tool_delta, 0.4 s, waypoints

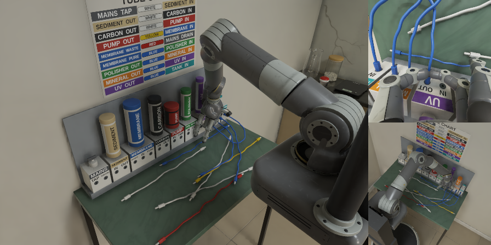R 142 779 1158, 2 98 20, -65 17 -74, 0, tips 0 -13 159, 30 101 174, 0 8 161, -30 94 176. Base. Camera 1715, 0 55 84, 100 0 0

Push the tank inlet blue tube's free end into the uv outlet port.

R504500499500499500500t500518488i500500500m500474481r500500500 B500500501
